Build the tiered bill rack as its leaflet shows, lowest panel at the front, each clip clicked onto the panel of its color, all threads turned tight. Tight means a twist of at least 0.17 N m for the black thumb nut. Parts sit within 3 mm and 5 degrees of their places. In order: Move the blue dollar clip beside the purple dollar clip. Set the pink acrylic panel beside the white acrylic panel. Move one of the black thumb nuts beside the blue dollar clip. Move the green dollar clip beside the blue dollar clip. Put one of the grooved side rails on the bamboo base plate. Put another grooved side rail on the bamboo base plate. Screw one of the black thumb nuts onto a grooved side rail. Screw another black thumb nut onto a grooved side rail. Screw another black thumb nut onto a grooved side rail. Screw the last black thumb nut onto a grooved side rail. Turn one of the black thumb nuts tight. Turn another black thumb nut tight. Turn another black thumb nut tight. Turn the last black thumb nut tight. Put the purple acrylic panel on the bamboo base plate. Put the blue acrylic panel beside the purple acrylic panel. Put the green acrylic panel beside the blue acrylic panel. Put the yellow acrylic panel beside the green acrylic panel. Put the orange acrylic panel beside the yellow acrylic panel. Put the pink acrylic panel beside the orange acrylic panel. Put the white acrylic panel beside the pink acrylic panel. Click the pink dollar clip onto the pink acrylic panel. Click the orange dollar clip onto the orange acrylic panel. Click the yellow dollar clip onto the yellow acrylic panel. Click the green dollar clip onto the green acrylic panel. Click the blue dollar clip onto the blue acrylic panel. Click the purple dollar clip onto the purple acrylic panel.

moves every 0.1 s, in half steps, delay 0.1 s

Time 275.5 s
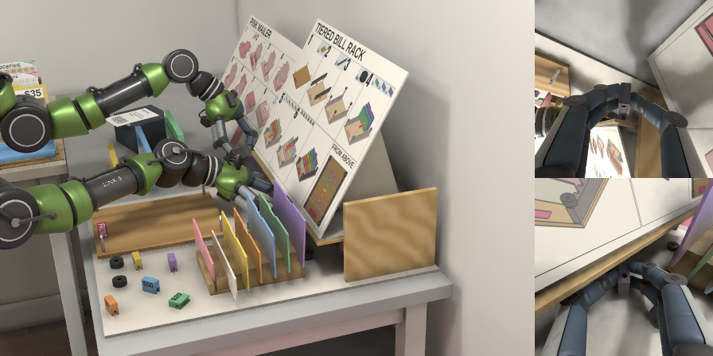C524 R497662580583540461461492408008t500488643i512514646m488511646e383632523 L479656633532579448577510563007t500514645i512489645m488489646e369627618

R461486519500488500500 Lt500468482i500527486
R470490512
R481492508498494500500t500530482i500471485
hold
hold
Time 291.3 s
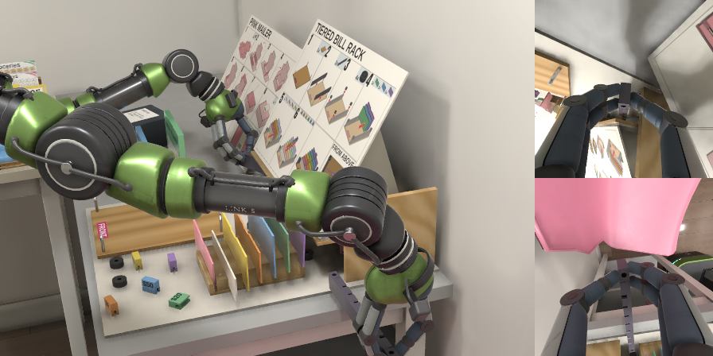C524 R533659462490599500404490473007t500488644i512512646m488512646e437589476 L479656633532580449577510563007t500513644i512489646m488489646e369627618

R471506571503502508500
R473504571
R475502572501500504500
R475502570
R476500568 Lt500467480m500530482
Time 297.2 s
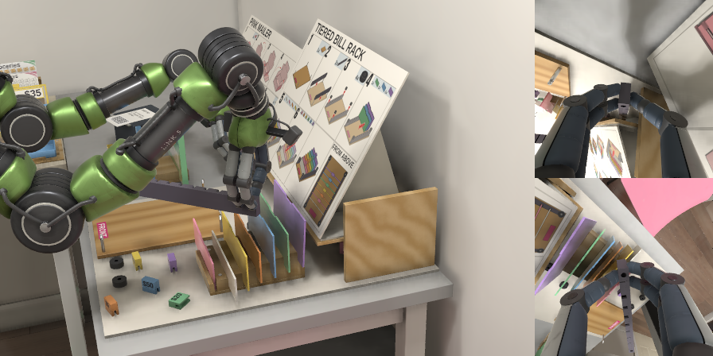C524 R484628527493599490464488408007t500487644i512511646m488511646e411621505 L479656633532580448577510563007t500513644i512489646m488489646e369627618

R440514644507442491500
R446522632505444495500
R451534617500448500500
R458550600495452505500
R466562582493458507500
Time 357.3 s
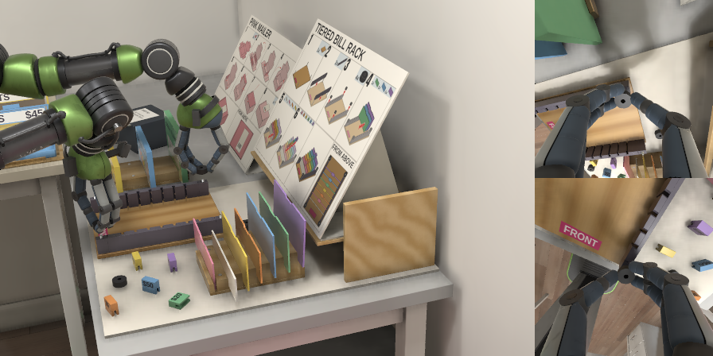C524 R417653554502600498576497435014t500485645i512515646m488516647e357599496 L459653611496600501599504491012t500517644i512492646m488484646e358592603

R498516500t500513495m500486494 L498516500
R498510500 L498512500i500504499
R500506500500504500500 L498508500500504500500
R500502500500528500500 L498504500500528500500
R500500500500556500500 L498502498500558500500
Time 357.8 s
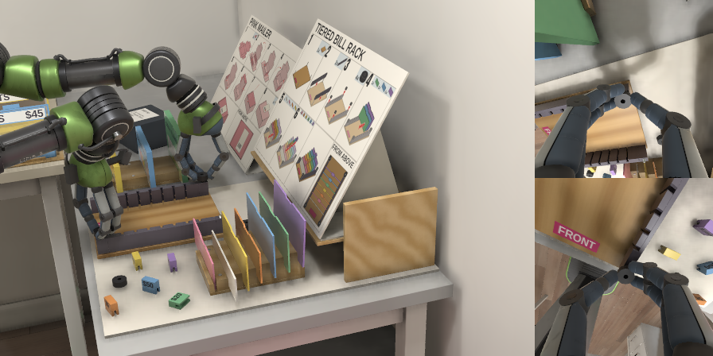C524 R417655554502600497573497431013t500485645i512515646m488516646e357599495 L459655611496600501599504487011t500517644i512492646m488484646e358592603

R502500502500584500500 L498502498500584500500
R502500502500600500500 L498502498500602500500
R502500500500608498500 L497502496498610500500
R502500500500610498500 L497502496498614502500
R502500500500610498500 L497502496498614502500
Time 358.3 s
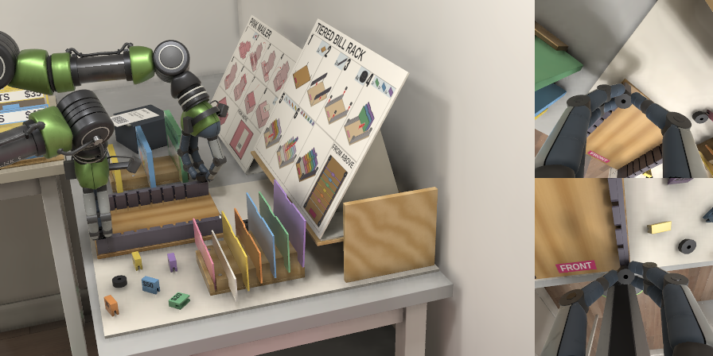C524 R418655554499600496509496400013t500485645i512515646m488515646e348599490 L460655611497600504565505424011t500517644i512493646m488485646e365589607

R502500500502608498500 L495502495498614502500
R502500500502602498500 L494500497498614502500t500486495i500502500m500517493
R502500500502588498500 L492500497498614502500
R502498502500558498500 L492502499500612502500
L492502499500612502500
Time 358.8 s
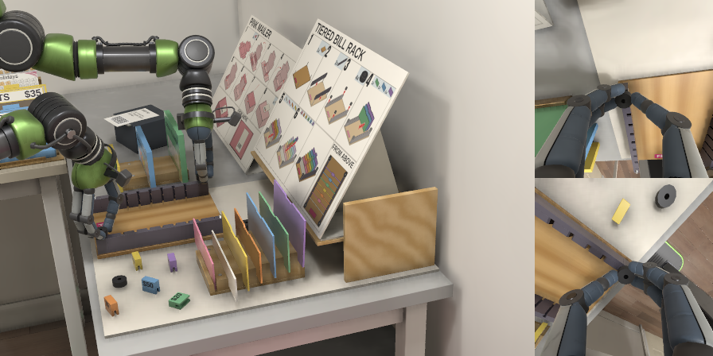C524 R418655554497600498445497416013t500485645i512515646m488516646e344598485 L460655610501600505495505400011t500517644i512493646m488485646e376582609

L492502499500614502500
R500500502500502500500 L492500499500614504500
L492500501500614504500
L490500501500612504500
L490500503500612502500
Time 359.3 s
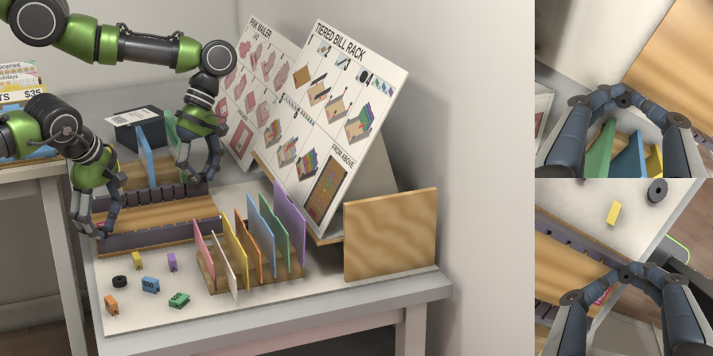C524 R418655554498600498439497421013t500485645i512515646m488516646e343598484 L459655609504600503417504445011t500517644i512493646m488485646e392568608

L491500505500614502500
L491500505500614502500
L493500505502614502500
L493500505502612502500
L495500507502612500500
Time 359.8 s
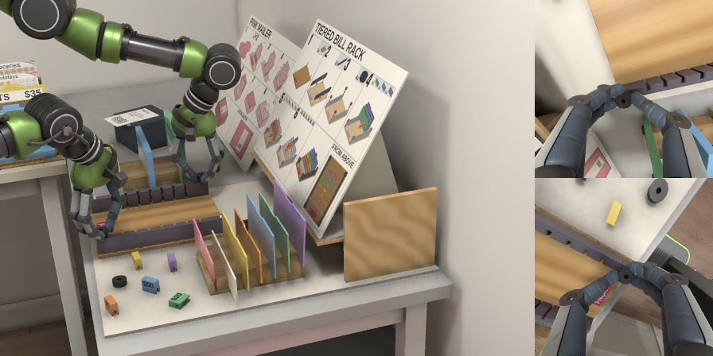C524 R418655554498600498439497421013t500485645i512515646m488516646e344598484 L458655609504600499403504526011t500517644i512493646m488485646e393567602

L495500507502612500500
L497500508502614500500
L497500508502614500500
L499500506502614500500
L499500506500614500500
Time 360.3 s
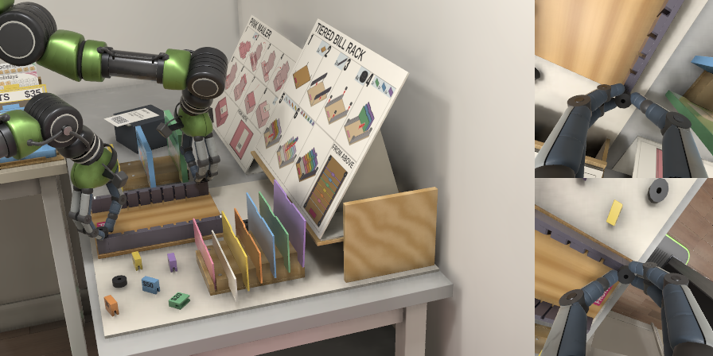C524 R418655554498600498439497421013t500485645i512515646m488516646e344598484 L458655610501600496456504589011t500517644i512492646m488484646e381578598

L501500506500612500500
L501500504500612498500
L501500504502612498500
L502500502500614498500
L502500502500614498500
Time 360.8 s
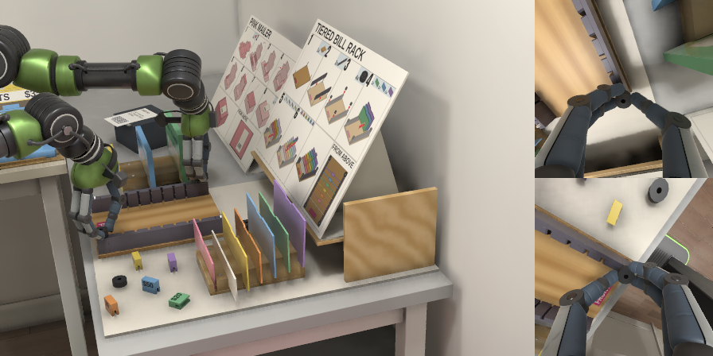C524 R418655554498600498439497421013t500485645i512515646m488516646e344598484 L458655611497600496537505593011t500517644i512492646m488485646e367588598

L504500500500614498500
L502500500500612498500
L502500498500604498500
L502500498498590498500
R498500504 L500500500498558498500
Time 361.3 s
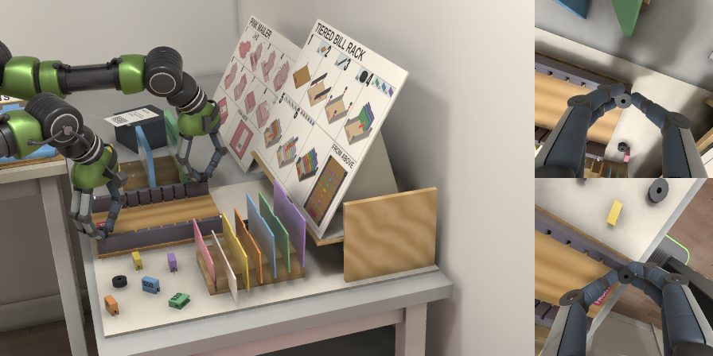C524 R418655554498600498439497421013t500485645i512515646m488516646e344598484 L458656611495600500593505537011t500517645i512492646m488485646e359592601

R497500506 L500500504498530498500
R495500511 L497500510
R494500519t500512496i500487495 L494500517
R491500527 L491500525
R490500529 L488500529
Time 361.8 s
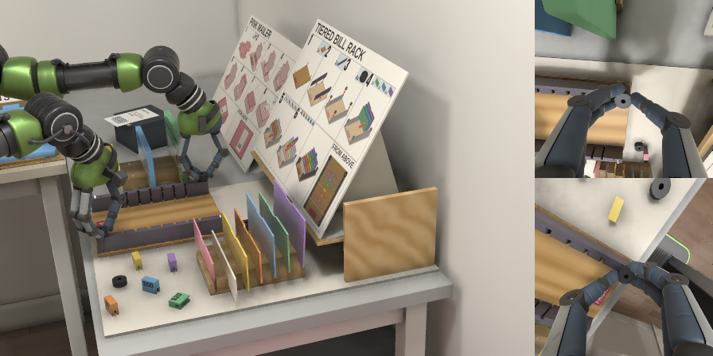C524 R418655556498600498439497421013t500485645i512515646m488516646e345598485 L458656613496600500597504525011t500517644i512492646m488484646e358592602

R490500529 L489500527
R491500525 L489500525t500487495i500502499m500518492
R494500519 L492500519
R496500516 L494500513
R497500510
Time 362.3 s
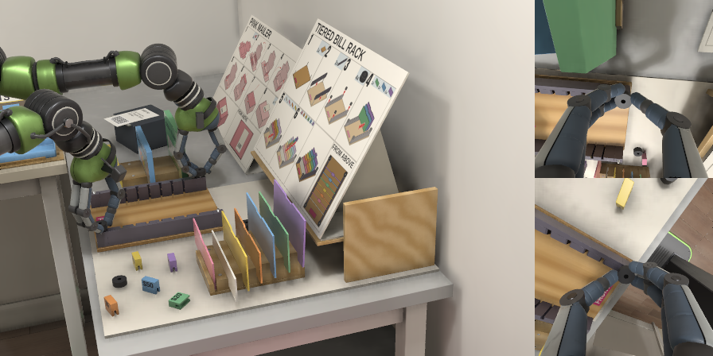C524 R417655561498600498439497421013t500485645i512515646m488516646e347599486 L457656618496600499597504525011t500517644i512493646m488485646e356593604

hold
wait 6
L498498502
R498498504500498500500e502508502 Le500508500
Re502516502 Le500516500
R498500504 L498500502t500489496i500500499m500516493
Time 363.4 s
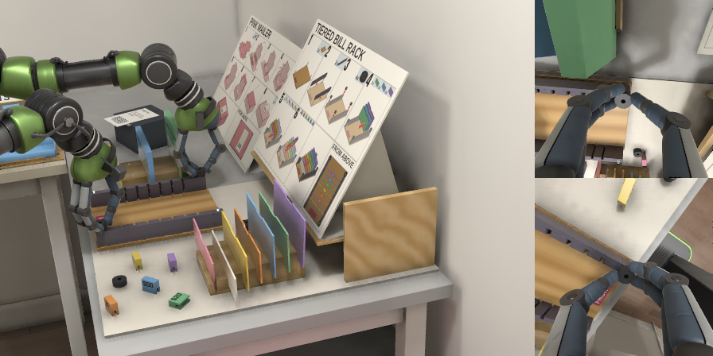C524 R416655561498600498439497420013t500485645i512515646m488516646e347599486 L457656618496600500597504525011t500517644i512493646m488484646e356593604

Re502514502 Lt500487495i500502499m500518492e500514500
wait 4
Rt500507498i500492497m500491497 Lt500492497i500501500m500511496
Rt500501500i500499500m500498500 Lt500499500i500501500m500502500
Rt500499500i500501500m500501500 Lt500501500i500499500m500499500
Rt500497500i500502500m500502500 Lt500502500i500497500m500498500
Rt500496500i500503500m500503500 Lt500503500i500496500m500497500
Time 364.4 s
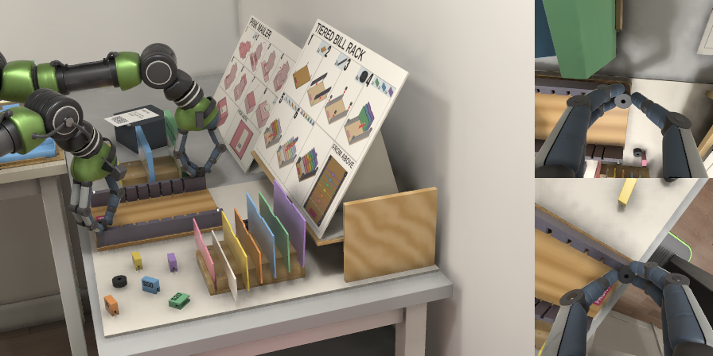C524 R416655561498600498440497420017t500484646i512517647m488518647e347601486 L457655619496600500597504525014t500519645i512492646m488483647e356595604

Rt500492500i500506500m500506500 Lt500506500i500490500m500494500
Ri500507500m500507500 Lt500508500i500487500m500493500
Ri500507500 Lt500504500m500496500
Ri500504500m500501500
Ri500499500
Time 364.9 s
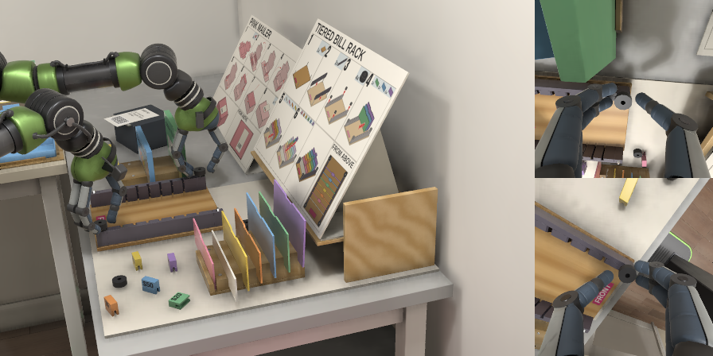C524 R416655562498600498440497420032t500476646i512525647m488525647e347601486 L457656619496600499597504525031t500526645i512479646m488476647e356596604

R498496498498498498500i500498500 L498494500498498500500t500499501i500498501
R498488500495490493500 L498486500496494500500
R499478496495488491500 L500474496494492497500
R504464486497494496500 L506462485498494498500
R510460467502506500500 L518456468502492498500
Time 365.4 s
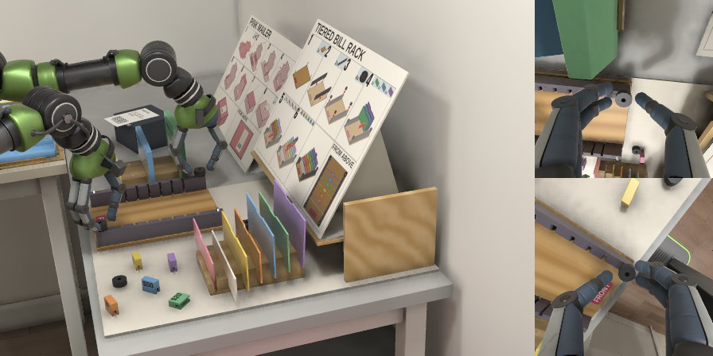C524 R417653561501600496444497418031t500476646i512524647m488524647e347601486 L457653618497600497596504528031t500525646i512476647m488476647e356596604

R521466440505514505500 L533460442500484498500
R533482411505518505500 L551476416497472496500
R544504387504520502500 L562496391491462491500
R545520377502518498500 L571512378491456489500
R540530388502516498500 L574520372489454489500
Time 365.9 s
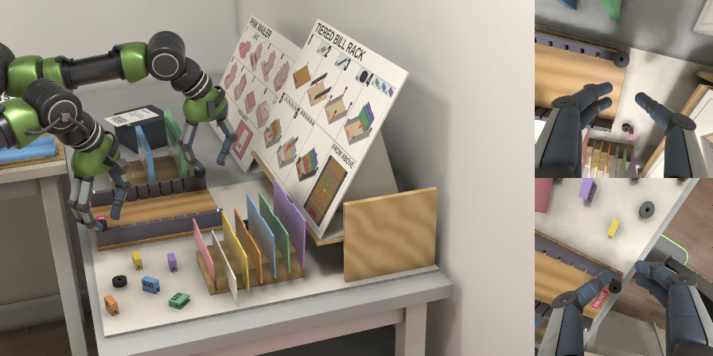C524 R422648547498600499436498423031t500476646i512523647m488524647e341601485 L465648605499600495591502542031t500525646i512476647m488476647e363593600

R531530411500510498500 L572522376489456489500
R521526442500506498500 L562522391491462491500
R510520467 L549522415493468491500
R502514486 L531520443495478493500
R500508496 L516518468497488496500
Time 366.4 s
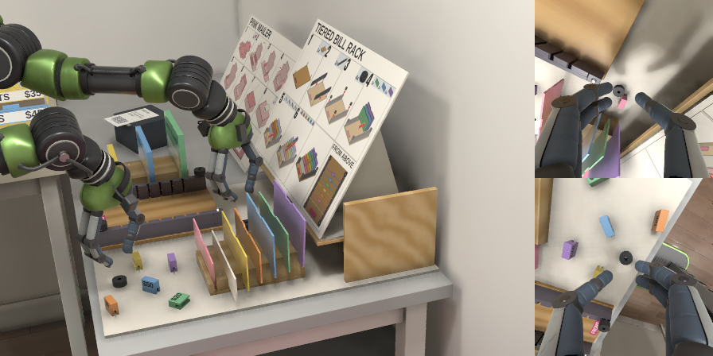C524 R429655529499600500430500428031t500476646i512523647m488524647e335600487 L481653579510599490573500569031t500525646i512476647m488476647e380581588

L504512486
R498500502 L500506496498498500500
hold
hold
L498500502
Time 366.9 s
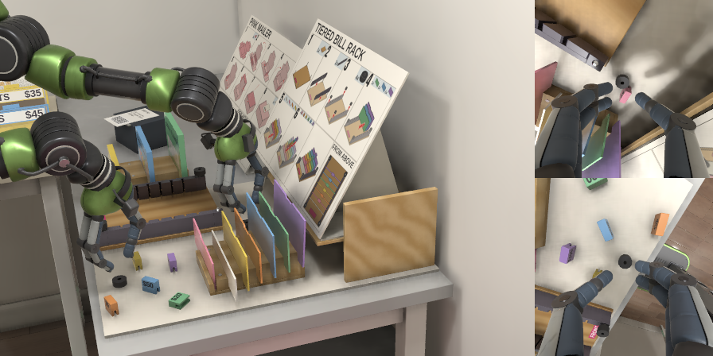C524 R429656529500600500430500428031t500476646i512523647m488524647e335600487 L483656575511599489570500571031t500525646i512476647m488476647e382579587

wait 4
L498498502
hold
hold
R500506500500502500500 L496504501
R500516498 L496514503
R502528496500502498500 L494528503
R502536496 L496536501500500498500
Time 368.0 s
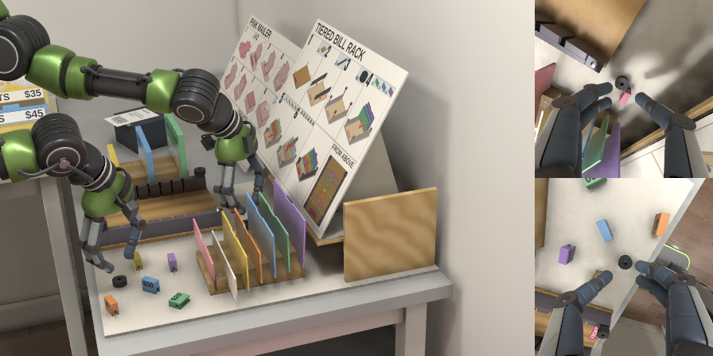C524 R429658528499600500430500429031t500476646i512523647m488524647e336600487 L482657576511599489570500571031t500525646i512476647m488476647e382579587

R500540498 L496538500
R498536500 L498532500
R498526500 L498522502
R498516500 L498514502
L498506502
